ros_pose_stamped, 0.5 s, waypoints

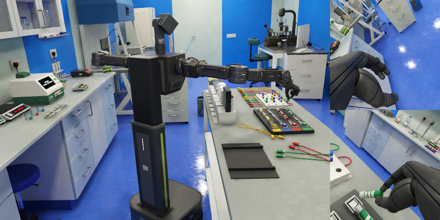R 449 -660 110, 22 15 -96, 83 -55 10, 3, tips 13 29 104, 14 50 105, 5 37 55, -9 35 48, -18 34 44. L 281 531 135, 0 0 -100, -67 -74 0, 36, tips 13 -15 105, 20 -64 105, 6 -64 105, -8 -34 55, -18 -33 50. Base. Camera -1220 -1184 614, 69 64 -32, 66 -75 -6
right_pose: {position: {x: 0.4492, y: -0.6597, z: 0.1103}, orientation: {x: -0.869, y: -0.476, z: -0.133, w: 0.014}}
right_gripper: {position: 0.0027}
right_thumb: {thumb_x: 0.0129, thumb_y: 0.0286, thumb_z: 0.1039}
right_index: {index_x: 0.0136, index_y: 0.0504, index_z: 0.1049}
right_middle: {middle_x: 0.0053, middle_y: 0.0374, middle_z: 0.0546}
right_ring: {ring_x: -0.0088, ring_y: 0.0351, ring_z: 0.0483}
right_little: {little_x: -0.0182, little_y: 0.0345, little_z: 0.0439}
left_pose: {position: {x: 0.2807, y: 0.5315, z: 0.1349}, orientation: {x: -0.932, y: 0.362, z: 0.003, w: 0.001}}
left_gripper: {position: 0.0359}
left_thumb: {thumb_x: 0.0128, thumb_y: -0.0151, thumb_z: 0.1047}
left_index: {index_x: 0.0200, index_y: -0.0636, index_z: 0.1055}
left_middle: {middle_x: 0.0057, middle_y: -0.0635, middle_z: 0.1052}
left_ring: {ring_x: -0.0081, ring_y: -0.0343, ring_z: 0.0549}
left_little: {little_x: -0.0183, little_y: -0.0331, little_z: 0.0497}
base: {forward: 0.0000, left: 0.0000, turn_left: 0.000}

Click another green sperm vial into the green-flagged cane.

right_pose: {position: {x: 0.3347, y: -0.7402, z: 0.0928}, orientation: {x: -0.897, y: -0.337, z: -0.269, w: 0.096}}
right_gripper: {position: 0.0000}
right_thumb: {thumb_x: 0.0138, thumb_y: 0.0352, thumb_z: 0.1021}
right_index: {index_x: 0.0142, index_y: 0.0451, index_z: 0.1035}
right_middle: {middle_x: 0.0052, middle_y: 0.0374, middle_z: 0.0545}
right_ring: {ring_x: -0.0090, ring_y: 0.0353, ring_z: 0.0482}
right_little: {little_x: -0.0178, little_y: 0.0345, little_z: 0.0438}
left_pose: {position: {x: 0.2802, y: 0.5315, z: 0.1351}, orientation: {x: -0.932, y: 0.362, z: 0.002, w: 0.001}}
left_thumb: {thumb_x: 0.0126, thumb_y: -0.0151, thumb_z: 0.1049}
left_middle: {middle_x: 0.0057, middle_y: -0.0644, middle_z: 0.1055}
left_ring: {ring_x: -0.0082, ring_y: -0.0343, ring_z: 0.0550}
left_little: {little_x: -0.0181, little_y: -0.0331, little_z: 0.0497}
base: {forward: -0.0001, left: -0.0001, turn_left: 0.000}
